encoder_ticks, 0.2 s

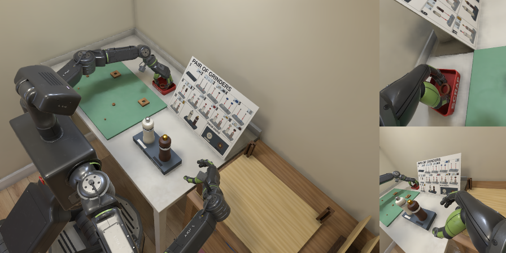R joints 97 103 -89 112 -41 57 -172, 360 -330 199, -12 78 -61, 99 15 -1, 64, tips 15 7 124, 24 86 125, 6 86 125, -10 41 66, -22 39 60. L joints 86 33 -96 45 120 -54 -48, 661 251 20, 0 1 -100, -66 75 1, 28, tips 15 -25 124, 24 -67 125, 6 -68 125, -10 -43 56, -22 -42 51. Torso joints 319. Base. Camera -54 -678 1113, 46 44 -78, 75 -65 7
3147,3217,1031,3322,1583,2698,88,64,15,7,124,24,86,125,6,86,125,-10,41,66,-22,39,60,3028,2429,956,2562,3410,1431,1506,28,15,-25,124,24,-67,125,6,-68,125,-10,-43,56,-22,-42,51,319,0,0,2048

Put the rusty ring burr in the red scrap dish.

3147,3217,1031,3322,1583,2698,88,64,15,6,124,24,87,125,6,86,125,-10,41,66,-21,39,60,3029,2430,955,2564,3409,1432,1507,13,16,-31,123,23,-63,124,6,-66,124,-10,-43,56,-21,-41,51,319,0,0,2048
